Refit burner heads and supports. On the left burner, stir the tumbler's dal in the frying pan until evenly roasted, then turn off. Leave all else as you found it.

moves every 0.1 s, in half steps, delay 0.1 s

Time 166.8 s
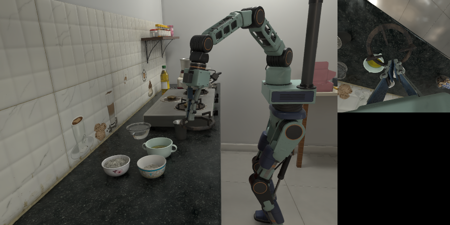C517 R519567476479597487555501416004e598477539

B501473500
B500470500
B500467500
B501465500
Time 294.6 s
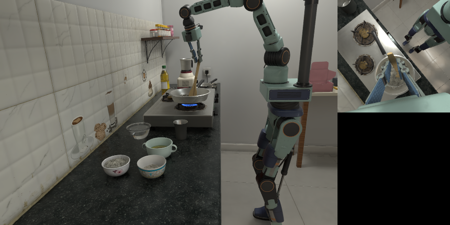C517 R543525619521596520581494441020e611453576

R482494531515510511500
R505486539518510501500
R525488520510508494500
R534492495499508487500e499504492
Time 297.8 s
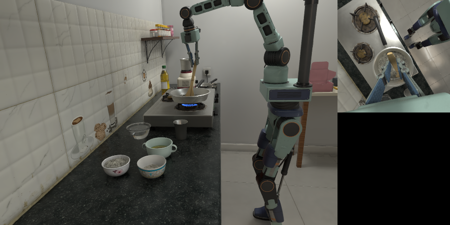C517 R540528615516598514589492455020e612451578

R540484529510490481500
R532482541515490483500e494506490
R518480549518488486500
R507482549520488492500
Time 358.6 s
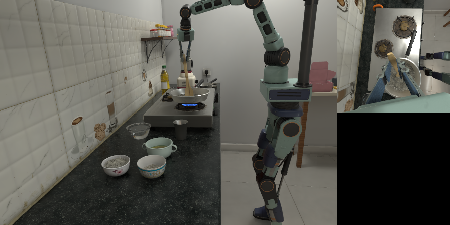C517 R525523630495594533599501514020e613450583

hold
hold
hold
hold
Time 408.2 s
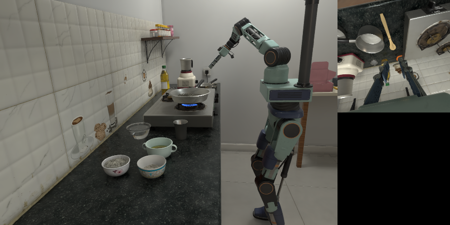C517 R588552759432573508489501401035e627481668

B500519500
B500521500
B499524500
B499526500
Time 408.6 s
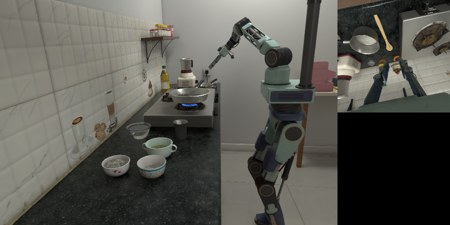C517 R587552751432573508489501401035e625481661

B500529500
B500531500
B500533501
B500534501
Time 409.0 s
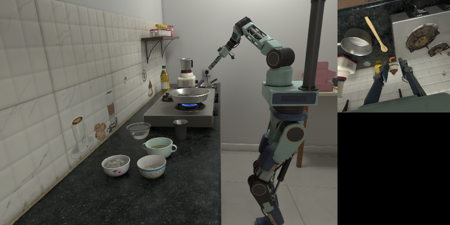C517 R584552739432573508489501401035e623481649

B500535500
B499537500
B499538500
B500539500
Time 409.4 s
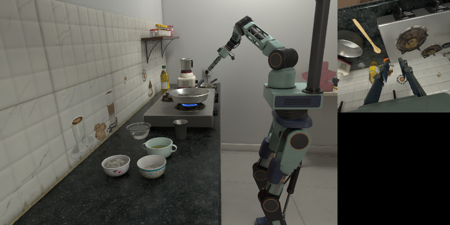C517 R581552724432573508490501401035e619481634

B500539500
B500539500
B499540500
B499539500
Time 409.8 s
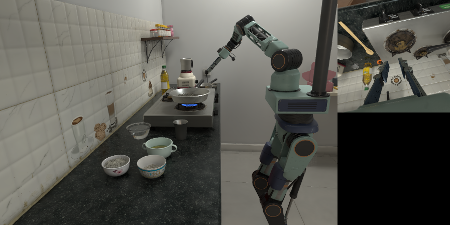C517 R577552707432573508490501401035e616481617

B500539501
B500539501
B500537500
R501500502 B499537500
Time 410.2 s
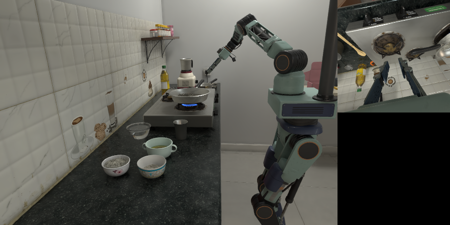C517 R573552690432573508490501401035e612481600

B500536500
B500535500
B500533500
B499530500
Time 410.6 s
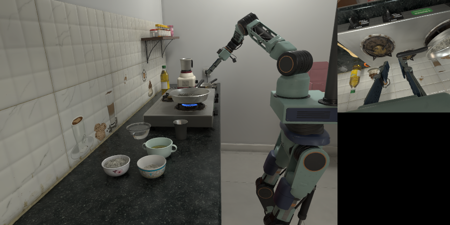C517 R570552675432573508490501401035e609481585

B499528500
B500526500
B500524500
B500521500
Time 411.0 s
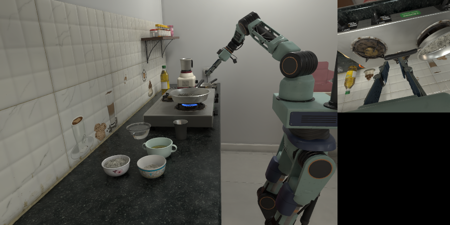C517 R568552663432573508490501401035e607481572

B500518500
B500516500
B500514500
B500511500
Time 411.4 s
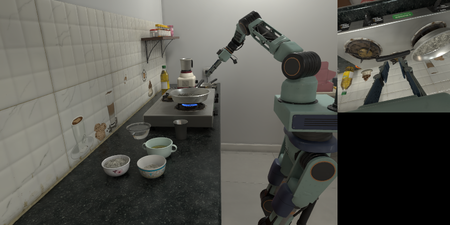C517 R566552655432573508490501401035e605481564

B500507500
B500504500
hold
hold
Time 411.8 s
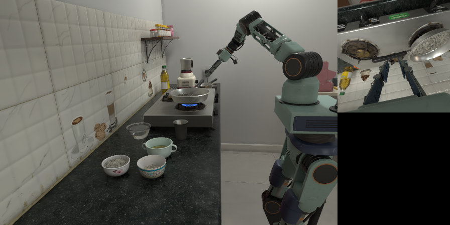C517 R565552651432573508490501401035e604481561

R509500479494504507506
R517500452487508516500
R527496424478514526500
R534496404472516531500
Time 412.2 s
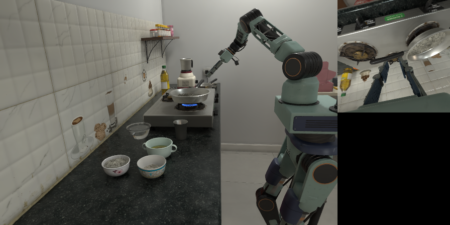C517 R567552647429570507487496401041e605478559

R541498388468520537500
R544498381465520540500e536460477
R544498381463520541500e536474488
R546506380461520542500e540486499
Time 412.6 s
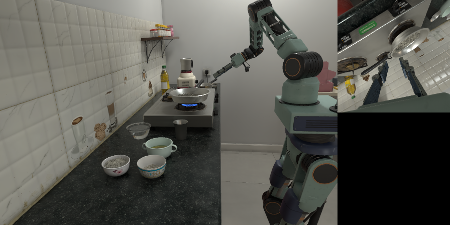C517 R576552624413550505477470408041e612467553

R541528388463520541500e541514522
R537556401463518541500
R528590426468516537500e556580574
R520612453473514530500e577604583
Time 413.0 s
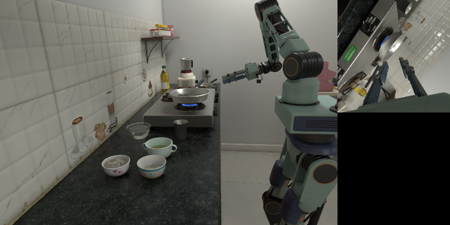C517 R585558600403523510477439424041e621469556

R511624474479510524500e579622578
R504626490483508518500e579632563
R500628496486506514500e561634549
R502620499487506512500
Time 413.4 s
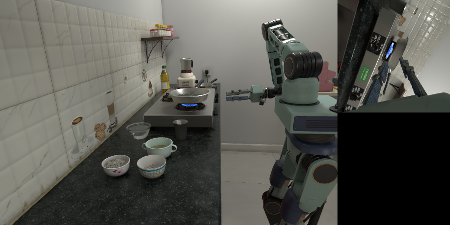C517 R587584593402506517485424437041e638494573

R500598500490506508500
R500570500493506505500
R500536500
hold
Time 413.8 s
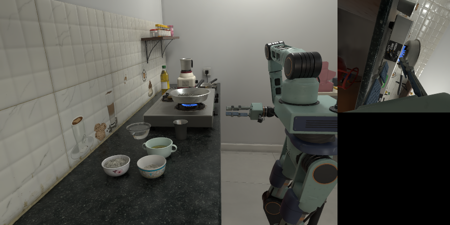C517 R587605593402499520489418443041e644519578

R500500500499500498500
hold
hold
hold
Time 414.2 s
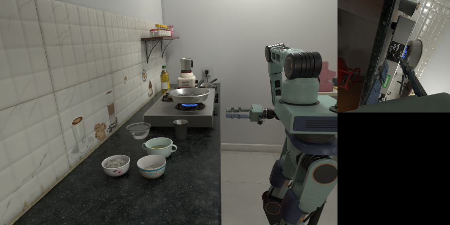C517 R587606593402499521489418444041e644520578

R474498504
R449496508
R443498508
R450498510
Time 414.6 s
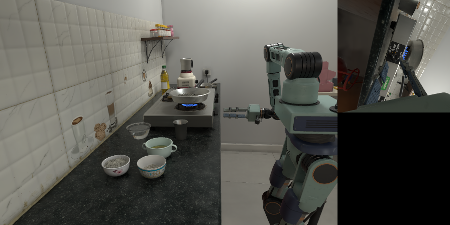C517 R582606594402499521489418444041e641519578

R456498509
R462500507
R478500505
hold
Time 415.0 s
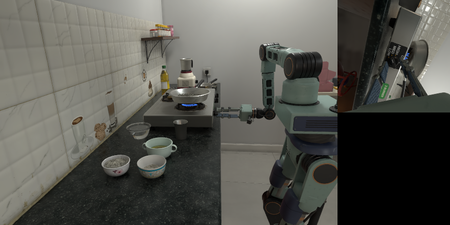C517 R572606596402499521489418444041e636519578

R500500500
R502502499500500500467
hold
R500500500
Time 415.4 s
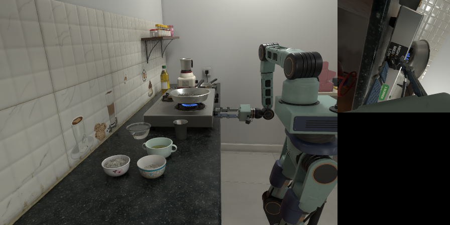C517 R571606596402499521489418444038e636519579

hold
hold
hold
hold
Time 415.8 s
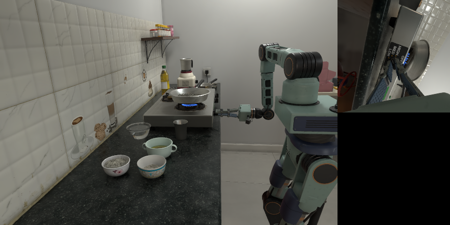C517 R571606596402499521489418444011e636519579

R500500500500500500496
R500500500500500500504
hold
hold
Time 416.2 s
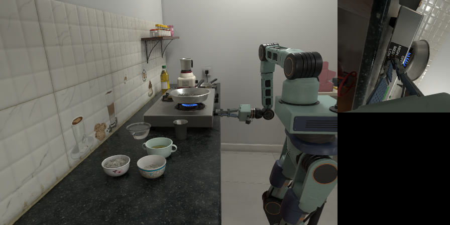C517 R571606596402499521489418444011e636519579

hold
hold
R500500500476500503500
R500500500449500508500
